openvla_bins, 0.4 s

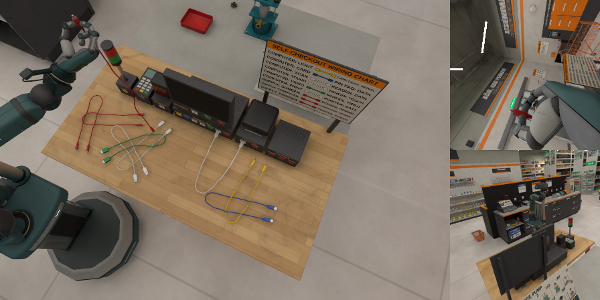R -373 -336 719, 7 -97 -25, 100 6 4, 2, tips 19 33 107, 21 54 108, 6 46 62. Base. Camera 2088, 0 -35 -94

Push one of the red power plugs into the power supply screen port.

128 128 128 128 128 128 0 128 128 128 128 128 128 128 128 128 182 128 128
